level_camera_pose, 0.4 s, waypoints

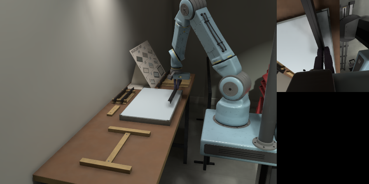R 209 504 1412, 0 100 0, 95 0 -31, 4. Base. Camera 583, -1 35 94, 100 3 0
R552626603500600500595500469004 B500500500

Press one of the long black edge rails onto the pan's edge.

R552626578500600500595500469000
